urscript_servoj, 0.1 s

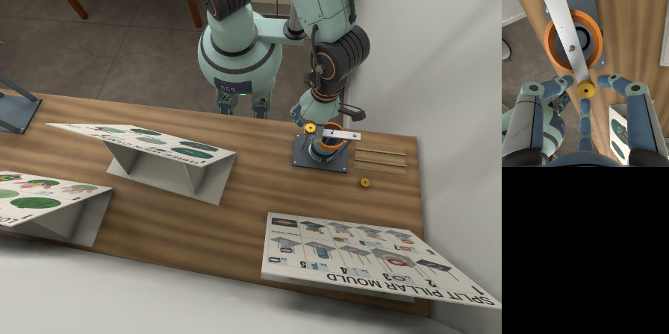R joints -43 15 117 -8 43 96, 294 286 164, 0 0 -100, 68 -73 0, 42, tips 0 -29 147, 26 15 146, -25 14 146. Torso joints 281. Base. Camera 628 203 731, -32 -11 -94, -16 99 -6
servoj([-0.7588, 0.2589, 2.0449, -0.1312, 0.7465, 1.6761])
rq_move(180)
set_thumb([0.000, -0.029, 0.147])
set_index([0.026, 0.015, 0.146])
set_middle([-0.025, 0.014, 0.146])
set_torso([0.281])
set_base([0.000, 0.000, 0.0000])

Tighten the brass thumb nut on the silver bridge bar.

servoj([-0.7591, 0.2592, 2.0444, -0.1316, 0.7472, 1.1968])
rq_move(177)
set_thumb([0.000, -0.030, 0.147])
set_middle([-0.026, 0.015, 0.147])
